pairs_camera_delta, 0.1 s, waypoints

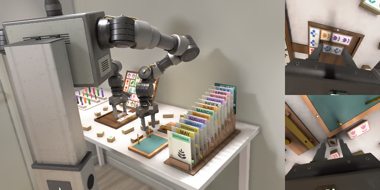R 33 168 1347, 10 94 33, -88 24 -41, 44. L -131 113 1537, 11 94 33, -69 31 -66, 62. Base. Camera 1452, -11 -94 -33

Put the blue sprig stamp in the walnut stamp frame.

R: position x=+2 y=+13 z=+5 rotation rx=+0.0 ry=-0.2 rz=+0.0 | L: position x=+4 y=+13 z=+2 rotation rx=+0.1 ry=+0.0 rz=+0.0 grip=+10 | base forward=-1 left=+0 turn_left=+0.0
